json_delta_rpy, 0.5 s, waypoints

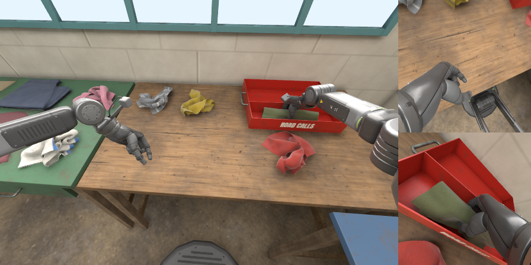R 694 -366 836, -4 -4 -100, 100 2 -4, 17, tips 16 32 123, 21 64 124, 4 63 124, -13 62 120, -28 63 109. L 386 209 897, -57 -51 -64, -78 9 62, 15, tips 15 -26 125, 15 -68 126, 6 -44 74, -10 -40 66, -21 -39 59. Base. Head 4 46. Camera 94 6 1378, 66 5 -75, 7 -100 0

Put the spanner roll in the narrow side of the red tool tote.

{"right": {"position": {"x": -1.0, "y": -1.3, "z": -1.5}, "rotation": {"roll": -0.1, "pitch": 0.4, "yaw": -0.3}, "grip": 0.01, "thumb": {"thumb_x": 1.9, "thumb_y": 18.4, "thumb_z": -6.8}, "index": {"index_x": 0.2, "index_y": -9.7, "index_z": -2.9}, "middle": {"middle_x": 0.2, "middle_y": -2.8, "middle_z": -0.4}, "ring": {"ring_x": 0.1, "ring_y": -0.3, "ring_z": 0.2}, "little": {"little_x": 0.0, "little_y": 0.3, "little_z": 0.1}}, "left": {"position": {"x": -0.3, "y": 0.2, "z": 0.3}, "thumb": {"thumb_x": -0.2, "thumb_y": 0.4, "thumb_z": 0.0}, "index": {"index_x": -0.9, "index_y": 0.2, "index_z": -0.1}, "middle": {"middle_x": -0.3, "middle_y": 0.6, "middle_z": -0.8}, "ring": {"ring_x": -0.1, "ring_y": 0.1, "ring_z": 0.0}, "little": {"little_x": 0.3, "little_y": 0.0, "little_z": 0.0}}, "base": {"forward": -0.4, "left": 0.1, "turn_left": 0.0}, "head": {"pan": 0.1, "tilt": 0.0}}
